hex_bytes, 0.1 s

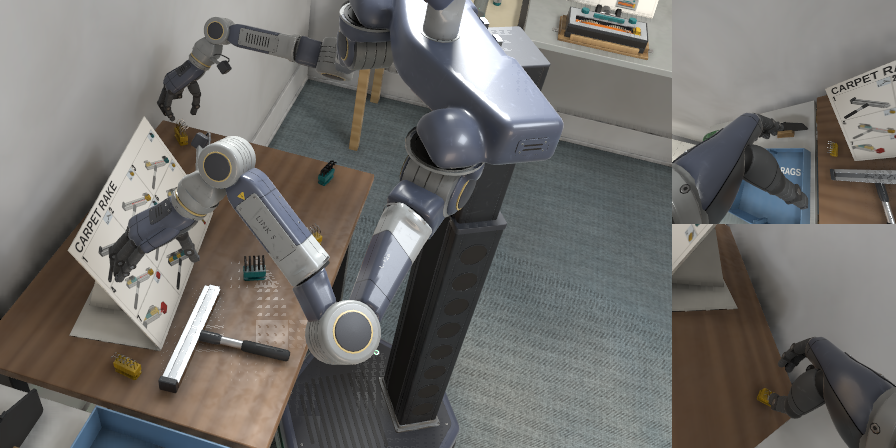R -292 1121 1539, 0 100 -1, -89 0 -45, 42, tips 15 19 125, 23 76 125, 6 75 125, -10 40 66, -21 39 60. L -207 878 797, 0 100 0, 97 0 24, 96, tips 15 12 123, 21 -106 124, 4 -106 125, -13 -107 122, -28 -104 102. Base. Camera 1238, 7 69 72, 100 -10 0

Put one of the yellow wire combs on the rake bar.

7807ED84B7FF8027E2896800800800800800800800800800800800800800800800800800800800800800000800800800800800800800800800800800800800800800800800800
